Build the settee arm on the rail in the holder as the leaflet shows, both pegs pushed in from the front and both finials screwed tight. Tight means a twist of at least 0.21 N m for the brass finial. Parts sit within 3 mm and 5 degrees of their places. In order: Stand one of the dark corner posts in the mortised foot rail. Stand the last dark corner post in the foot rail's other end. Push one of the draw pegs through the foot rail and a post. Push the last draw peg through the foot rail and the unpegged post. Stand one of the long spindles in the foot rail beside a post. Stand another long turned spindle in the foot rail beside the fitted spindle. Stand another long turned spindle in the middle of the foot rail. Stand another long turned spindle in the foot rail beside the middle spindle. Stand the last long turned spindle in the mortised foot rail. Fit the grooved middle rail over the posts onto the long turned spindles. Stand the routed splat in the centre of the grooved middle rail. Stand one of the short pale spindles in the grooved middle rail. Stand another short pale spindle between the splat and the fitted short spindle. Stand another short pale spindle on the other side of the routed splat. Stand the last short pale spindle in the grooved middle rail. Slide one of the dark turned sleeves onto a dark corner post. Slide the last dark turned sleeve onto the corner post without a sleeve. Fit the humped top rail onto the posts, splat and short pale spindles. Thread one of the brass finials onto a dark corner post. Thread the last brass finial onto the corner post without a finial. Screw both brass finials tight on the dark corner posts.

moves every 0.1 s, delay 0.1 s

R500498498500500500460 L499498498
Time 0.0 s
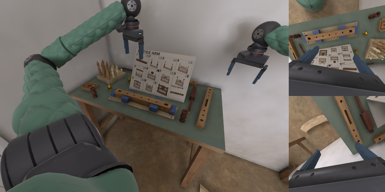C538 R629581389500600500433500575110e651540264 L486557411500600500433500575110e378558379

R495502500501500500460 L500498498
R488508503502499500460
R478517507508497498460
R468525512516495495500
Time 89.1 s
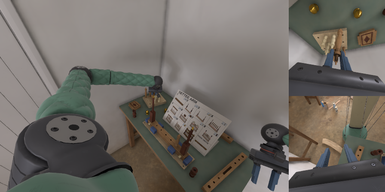C538 R620648288471574439410500543046e675565208 L525664461500590544401495509020e409580396

L530496448493526501500e506503502
L531494447494527500500e509503503
L530495448495527499500e509503503
L531495448495528499500
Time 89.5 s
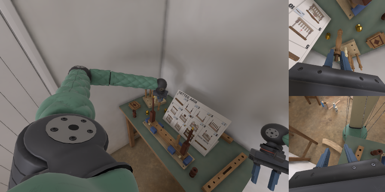C538 R620648288471574439410500543046e675565208 L536663442512593534409496542020e409579396

L530494449496527498500
L530494448498527497500
L531494447499528496500
L530494448499527496500
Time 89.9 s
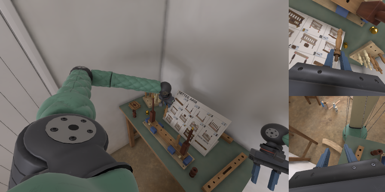C538 R620648288471574439410500543046e675565208 L550661418528593521437501577020e411581397

L528494448500527495500e516505505
L522495446501528494500e510504503
L514494444502529493500e503504500
L500495445502528492500e492502496
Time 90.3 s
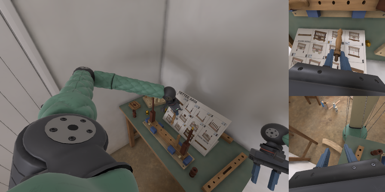C538 R620648288471574439410500543046e674565209 L559659399540591510467504594020e413581397

L489496444503527492500e484498494
L479497448503522493500e478495492
L476498452503517494500e480493492
L480505466501509496500
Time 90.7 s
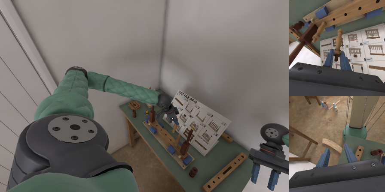C538 R620648288471574439410500543046e675565209 L554658377551586498503501600020e406580395

L488510479500504498500
L495512490500502500500
L498509496
hold
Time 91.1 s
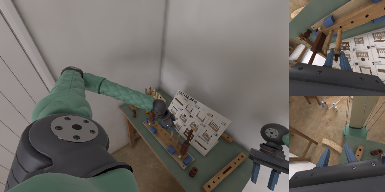C538 R620649289471574439410500543046e675565209 L549663370553585495509500600020e401579393

L499500499
hold
L500498498
hold
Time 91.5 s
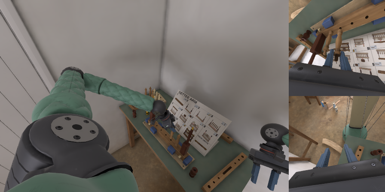C538 R620649289471574439410500543046e675565209 L549663369553585495509500600020e401579392

hold
L501499499
hold
hold
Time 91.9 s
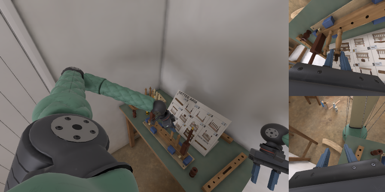C538 R620649289471574439410500543046e675565209 L549663369553585495509500600020e401580393

hold
L500503498500500499500
L501508499
L500510499
L500511499
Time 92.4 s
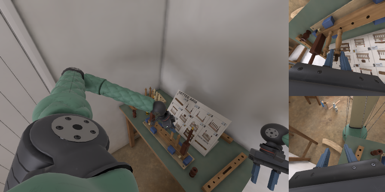C538 R620649289471574439410500543046e675565209 L550665369553584495509500600020e402580393

L500511499
L500511498
L500506498
hold
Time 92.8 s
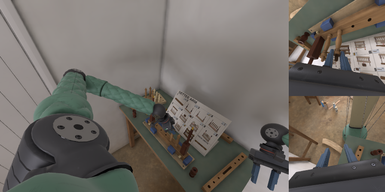C538 R620649289471574439410500543046e675565209 L550670369553584495509500600020e403583393

hold
hold
L499502499500500500511
hold
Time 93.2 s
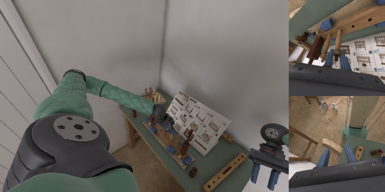C538 R620649289471574439410500543046e675565209 L550671370554584495509500600020e403583393

hold
hold
L498495498
L495490499
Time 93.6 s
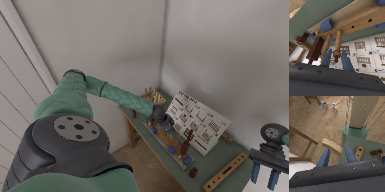C538 R620649289471574439410500543046e675565209 L549671369554584495509500600031e402583392

L491483500
L488477501
L493477509499498501500
L506482524498495503500
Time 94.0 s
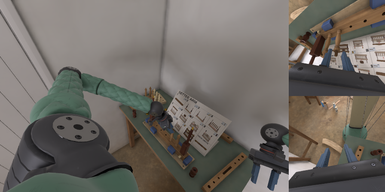C538 R620649289471574439410500543046e675565209 L546664371554584496509500600031e398579391

L518490535497490505500
L525496542495483507500e534512514
L523499544494477509507e536511515
L518499546493473511500
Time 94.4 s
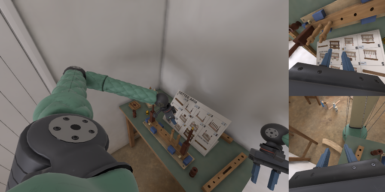C538 R620649289471574439410500543046e675565209 L553661386547588499490506599031e404579394

L508499545494471511500
L498499545495470510500
L489499546497469509500
L482499547498469509500
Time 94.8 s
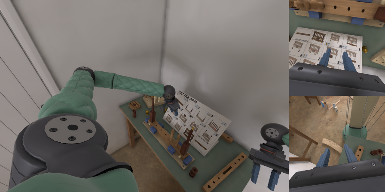C538 R619648288471574439410500543046e674565208 L555661406531595508449510585038e413581397

L477500545499470508500
L474500547500470507500e507498503
L474500545501471507500
L474499545502470507500
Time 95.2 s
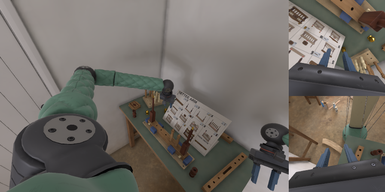C538 R620648288471574439410500543046e675565209 L546662426515597516416504555038e415581398

L474499544504470506500
L473499545505470505500
L473498545506471504500
L473498546507471504500e514504504
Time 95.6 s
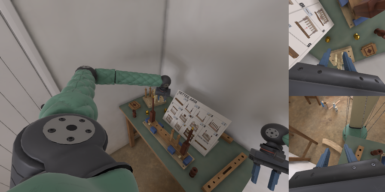C538 R620648288471574439410500543046e675565208 L535662446498597524401495514038e416580398

L474499544508471504500e517504505
L474498544510471504500e519506505
L475498544511472503500e520508505
L474498545512472502500
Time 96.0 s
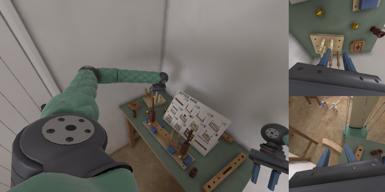C538 R620648288471574439410500543046e675565208 L523663468480593532407491466038e420581400

L474498544512474502500
L473497546513475502500
L475498544511480501500
L476500542508487501500e522506504
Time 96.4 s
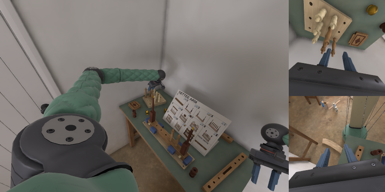C538 R620648288471574439410500543046e675565208 L513662485467587536423497436038e424583400

L483503530505494501500
L492507515503498500500
L498508503
hold
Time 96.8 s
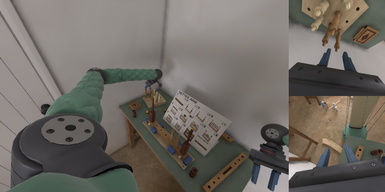C538 R620649288471574439410500543046e675565208 L507666496463585537429500429038e428585401

hold
hold
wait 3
L499498499
hold
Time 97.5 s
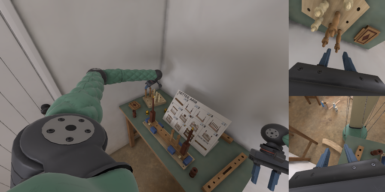C538 R620649288471574439410500543046e675565208 L507666496463585538429501430038e428585401

hold
hold
L497504500
L494511503500499501500
L492518506
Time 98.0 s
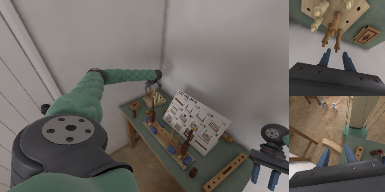C538 R620649288471574439410500543046e675565208 L507667496463585538429501430038e428585401

L492519507
L492515506
L494509504500500500462
L497503501
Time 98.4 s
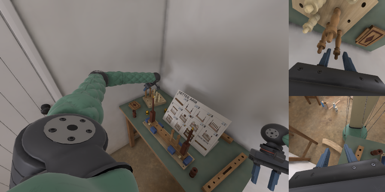C538 R619649288471574439410500543046e675565208 L503676500462585537430500429038e431589400

hold
hold
L499497498
L499493499
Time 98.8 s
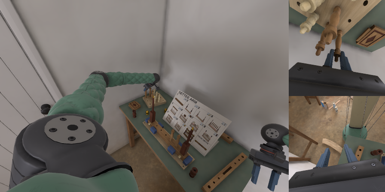C538 R620649288471574439410500543046e675565208 L503677500462585537430500429020e431589401

L500487499
L501480498
L502476494500501500500e505495503
L509477481499503500500e501493502
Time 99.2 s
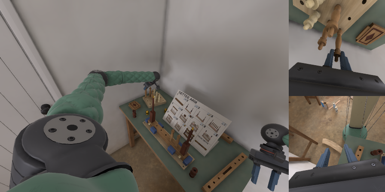C538 R619649288471574439410500543046e675565208 L503671500462585537429500429020e430588400

L517482467497507500500e499496501
L523488457493514499500e496498500
L526493452489520499500e495498499
L527496451487525499500
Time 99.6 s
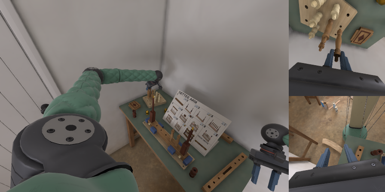C538 R620648288471574439410500543046e675565208 L510665486468587537420496441020e424583400

L527496451486528498500
L528496451487530498500
L527495453489530497500
L527496453490531496500e498498500
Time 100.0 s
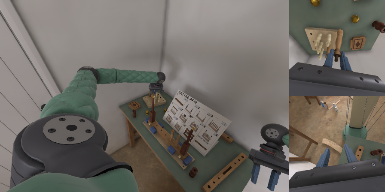C538 R620649288471574439410500543046e675565208 L522664466484594531403490479020e418581399

L527496452491531496500
L527495452493531496500
L527495452494532495500
L527494452495532494500
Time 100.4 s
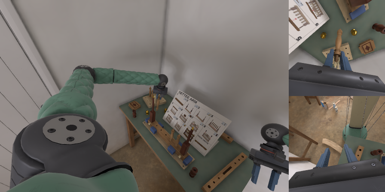C538 R620648288471574439410500543046e675565208 L534663444503597522405496530020e413579398

L527494452497532493500
L527494452498532493500e504502501
L527495452499531493500e506502502
L527494451501532492500
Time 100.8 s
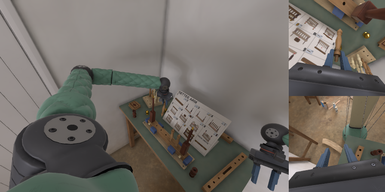C538 R620648288471574439410500543046e675565208 L544661427519597514425505565020e411579397

L523494451502532491500
L516494450503532490500
L508495449505532489500
L497495450506531488500
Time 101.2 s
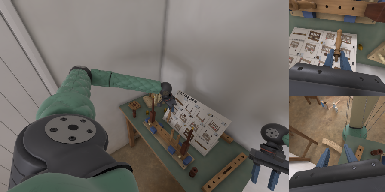C538 R619648288471574439410500543046e674565208 L552659407536593506462509592020e409579396

L487496451507529489500
L480497452506525490500
L477499455505519492500
L481505467503511495500
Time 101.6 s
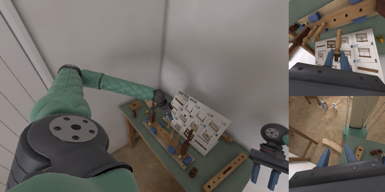C538 R620648288471574439410500543046e675565209 L546658387550587497501502600020e399576392

L488510480502505498500
L495511490
L499508497
L500504499
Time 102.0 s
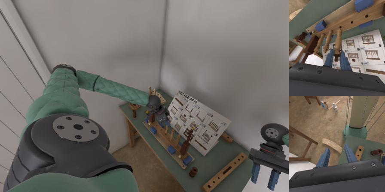C538 R620648289471574439410500543046e675565209 L542662380552585496509500600020e394574390

L499501498500500500500
hold
hold
L500503498501500499500
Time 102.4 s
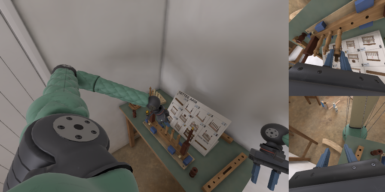C538 R620648288471574439410500543046e675565209 L542664380553585495509500600020e394575389

L499507498
L499510498e506505503
L500510499e508505504
L500511499e509506504
